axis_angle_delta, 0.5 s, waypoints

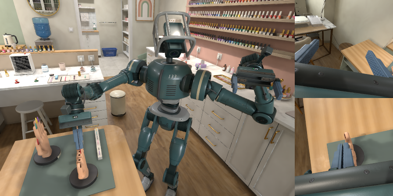R 657 -93 205, 39 44 -81, 74 -67 -1, 1. L 378 424 443, 97 11 -23, 10 -99 -2, 110. Base. Camera 957 333 652, -79 -40 -46, -47 88 3

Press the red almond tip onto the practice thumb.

right position: 1.2 0.7 -0.1; rotation: 0.07 -0.86 -0.50 0.5; gripper: 0.0
left position: 0.0 0.0 0.0
base: 0.0 0.0 0.0
